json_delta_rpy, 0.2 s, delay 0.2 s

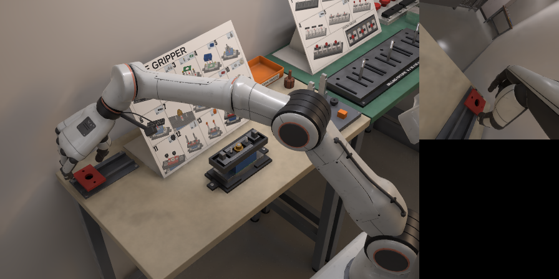R 736 402 72, 41 1 -91, -4 100 0, 44, tips 22 21 177, 22 112 178, 9 62 106, -14 57 94, -30 55 85. Base. Camera -168 690 942, 58 -46 -67, -65 -76 -4

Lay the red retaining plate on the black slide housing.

{"arm": {"position": {"x": 0.6, "y": 0.4, "z": -3.3}, "grip": 0.32}}
